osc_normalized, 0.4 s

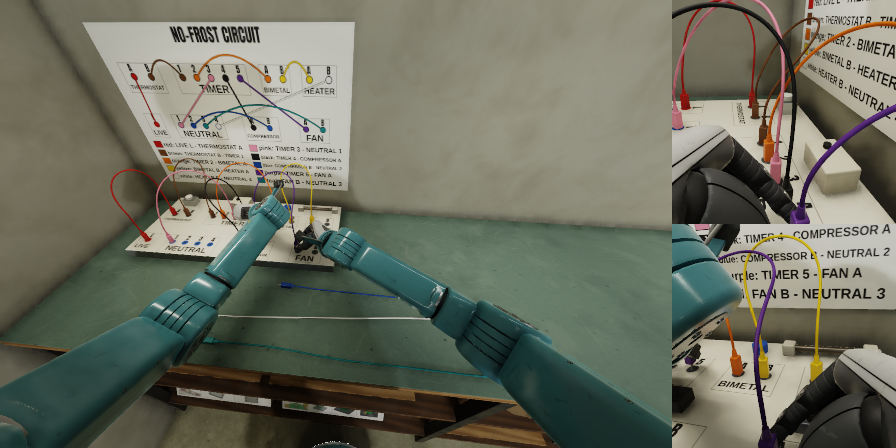R 571 154 61, 7 70 -71, 100 -8 2, 0, tips 15 38 123, 17 58 126, 7 45 63. L 690 323 62, 71 8 -70, 8 -100 -4, 0, tips 15 -37 124, 16 -58 126, 7 -45 63. Base. Camera 146 8 525, 74 7 -66, 10 -100 0

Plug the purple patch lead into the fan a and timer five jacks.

[-0.001, -0.003, -0.041, 0.000, 0.000, 0.000, 0.99, 0.006, 0.044, -0.025, 0.012, -0.046, -0.031, 0.000, 0.000, -0.009, 0.004, 0.006, -0.036, -0.022, -0.009, 0.000, 1.00, 0.006, -0.045, -0.032, 0.013, 0.050, -0.037, 0.000, 0.000, 0.000, 0.000, 0.000, 0.000]
